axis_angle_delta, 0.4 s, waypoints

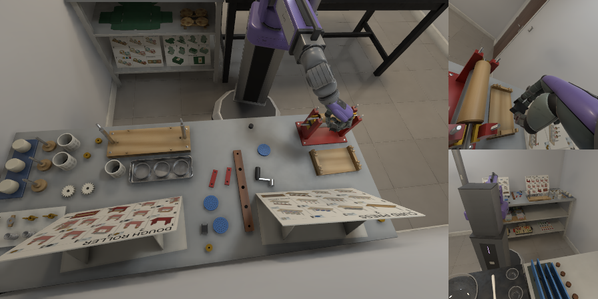R 608 261 1044, 19 15 -97, 26 95 19, 17, tips 15 33 122, 24 65 123, 6 65 123, -8 28 65, -17 31 57. Base. Camera 1108 -139 1705, -44 0 -90, -15 99 7

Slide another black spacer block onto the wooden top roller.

position: -7.5 8.7 2.3; rotation: 0.12 -0.04 0.99 22.2; gripper: 0.3; thumb: 0.3 2.2 -0.9; index: -0.2 -1.2 -0.3; middle: -0.1 -1.3 -0.5; ring: 0.0 0.1 -0.2; little: 0.1 -0.1 0.1
base: 0.0 0.0 0.0
